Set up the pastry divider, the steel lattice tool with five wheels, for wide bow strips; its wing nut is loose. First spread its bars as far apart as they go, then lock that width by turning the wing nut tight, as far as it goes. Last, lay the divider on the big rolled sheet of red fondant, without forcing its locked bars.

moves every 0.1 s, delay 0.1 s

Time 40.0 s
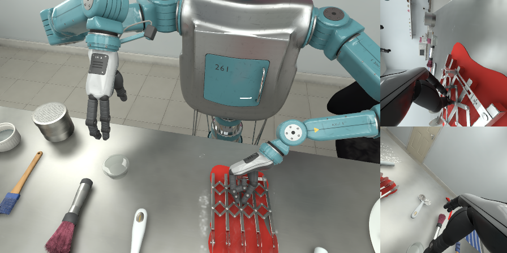C547 R457602351500600500481500402096t515488623i521606624m504606625e412586419 L532665334492577437600508497000t515463624i517447626m506455562e630609365

Lt500501500i500499500
Lt500501500i500498500
Lt500501500i500498500
Lt500505499i499494499m500500502
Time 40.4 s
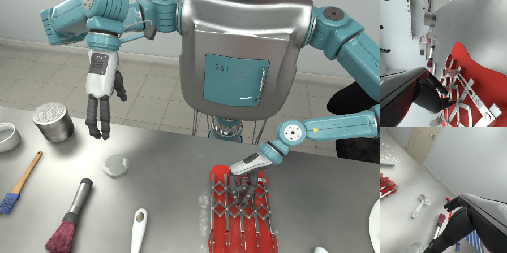C547 R457602351500600500481500402096t515488623i521606624m504606625e412586419 L532665334492577437600508496001t515466624i517444626m506455562e630609365

Lt500507500i498491499m500503504
Lt500507500m500503506
Lt500507500m500501505
Lt501506501i499495501
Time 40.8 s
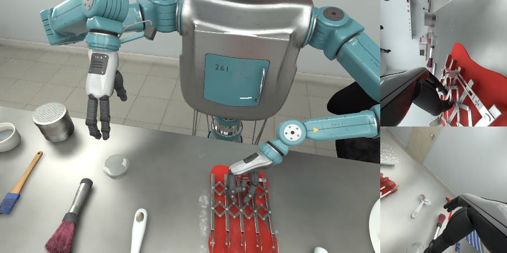C547 R457602351500600500481500402096t515488623i521606624m504606625e412586419 L532665334492577437600508496007t515470624i516439624m506457566e630609365

Lt501498500i500498500m500499506
L500500499t502488498i501507498m500500504
Lt502480495i502515496m500500499
hold
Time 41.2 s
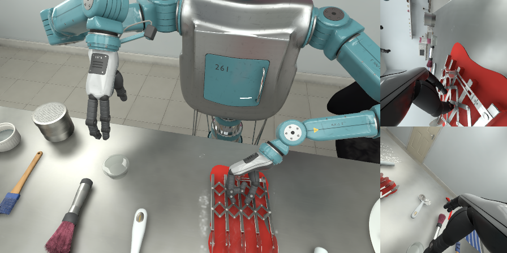C547 R457602351500600500481500402096t515488623i521606624m504606625e412586419 L532665334492577437600507496009t515471624i516437624m507457572e630609365

Lt501488496i501509497m500500497
Lt500497500i500502500m500500497
L501497503t500499500i500501500m500500499
L502490508t501500500i500501500m500500501
